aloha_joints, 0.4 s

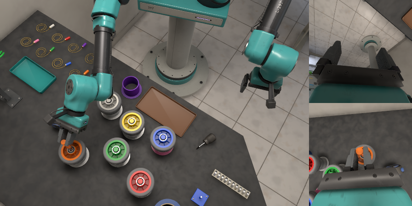R joints -5 68 46 -65 27 55, 994 -228 182, 77 -14 -63, -18 -98 0, 17. L joints 3 32 93 -24 57 11, 642 374 199, 0 0 -100, 0 -100 0, 94. Camera 1170 122 1032, -41 -10 -91, -26 97 1
[0.047, 0.554, 1.620, -0.422, 0.991, 0.188, 1.00, -0.082, 1.184, 0.806, -1.127, 0.465, 0.962, 0.18]

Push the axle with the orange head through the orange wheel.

[0.047, 0.554, 1.620, -0.421, 0.991, 0.188, 1.00, -0.078, 1.188, 0.816, -1.151, 0.456, 0.987, 0.11]
